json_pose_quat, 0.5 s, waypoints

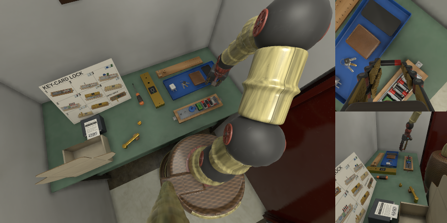R 515 -205 137, 21 -9 -97, -56 -83 -5, 49. Base. Camera 28 170 938, 38 -6 -92, -17 -99 -1
{"arm": {"position": [0.515, -0.205, 0.137], "rotation": [0.010, 0.950, -0.293, 0.112], "gripper": 0.049}, "base": [0.000, 0.000, 0.000]}

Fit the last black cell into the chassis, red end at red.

{"arm": {"position": [0.445, -0.209, 0.130], "rotation": [-0.002, 0.858, -0.513, 0.020], "gripper": 0.045}}
